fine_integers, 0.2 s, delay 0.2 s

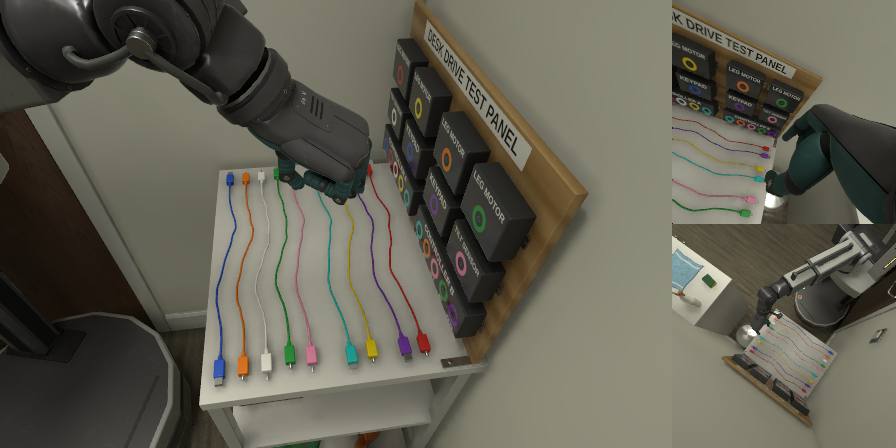R 731 47 357, -5 21 -98, 100 8 -3, 29, tips 15 15 122, 15 82 123, 6 37 87, -9 31 78, -18 32 71. Base. Camera 778 -288 644, -8 69 -72, 99 13 2
73096,4718,35744,-20049,-21662,-1835,2916,1514,1498,12214,1524,8165,12293,649,3663,8697,-863,3136,7842,-1841,3239,7081,0,0,0

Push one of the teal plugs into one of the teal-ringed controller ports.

71635,12761,29565,-18995,-21372,-2668,1563,1506,2346,12220,1523,6930,12318,650,3660,8686,-877,3091,7776,-1794,3266,7040,-10,20,0
